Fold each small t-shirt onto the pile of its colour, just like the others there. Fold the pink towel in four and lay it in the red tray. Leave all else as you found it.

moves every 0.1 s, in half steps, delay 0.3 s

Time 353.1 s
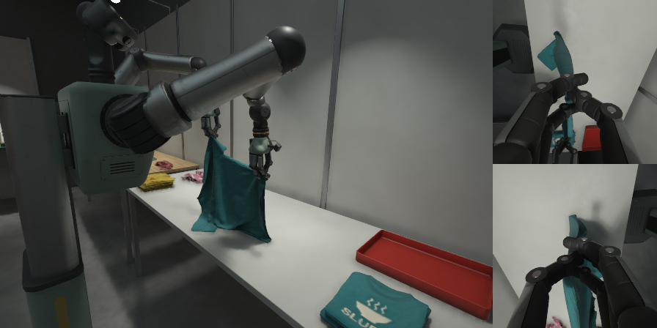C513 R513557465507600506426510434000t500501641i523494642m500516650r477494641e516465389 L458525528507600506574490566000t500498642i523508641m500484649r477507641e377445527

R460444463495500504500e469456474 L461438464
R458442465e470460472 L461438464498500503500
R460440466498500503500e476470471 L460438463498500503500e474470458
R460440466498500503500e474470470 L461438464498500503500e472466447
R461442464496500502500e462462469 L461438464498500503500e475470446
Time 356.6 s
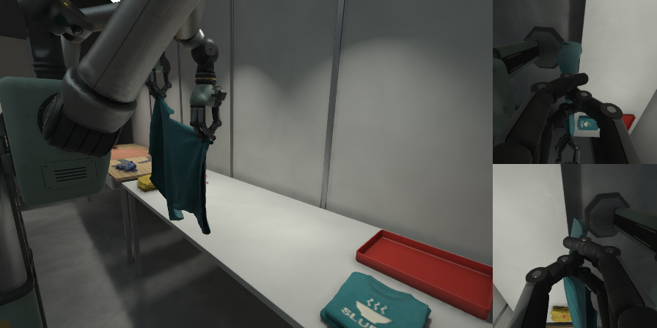C513 R472520430500600501426501433000t500502641i523494642m500516650r477494641e481443354 L418487491501600500575499567000t500498642i523508641m500484649r477507641e342427486

hold
hold
hold
hold
hold
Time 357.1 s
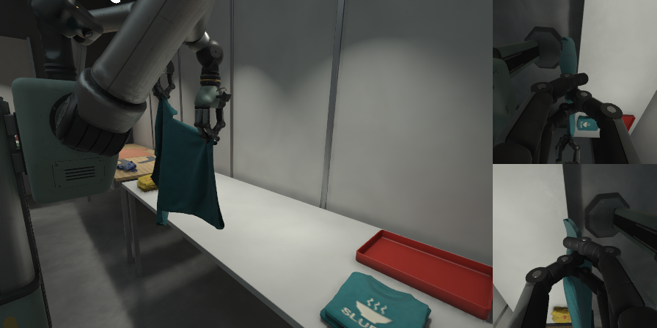C513 R472520429500600501426501433000t500502641i523494642m500516650r477494641e481443353 L417487491501600500575499566000t500498642i523508641m500484649r477507641e342427486

R497498498 L497498498
hold
hold
hold
hold
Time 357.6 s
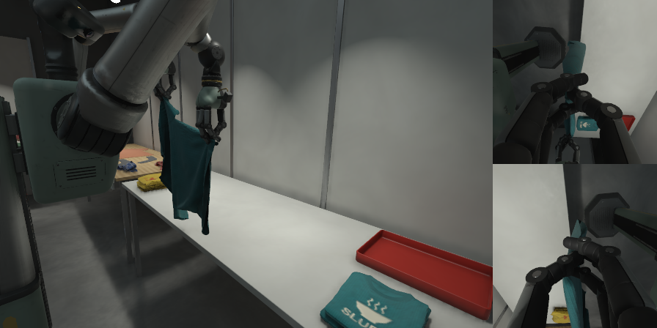C513 R473521430500600500426500433000t500502641i523494642m500516650r477494641e481443353 L418487492500600500575500567000t500498642i523508641m500484649r477507641e342427486

hold
hold
hold
hold
hold
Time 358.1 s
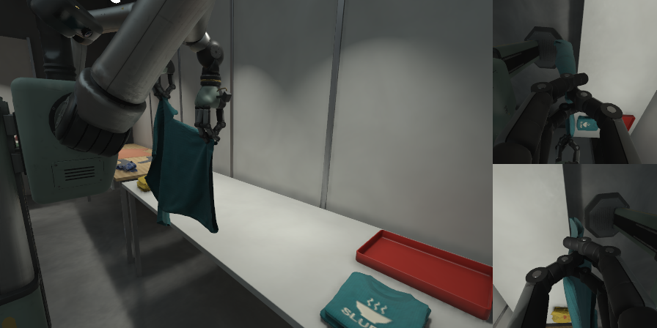C513 R473521430500600500426500433000t500502641i523494642m500516650r477494641e481443354 L418487492501600500575500567000t500498642i523508641m500484649r477507641e342427486

hold
hold
hold
hold
hold
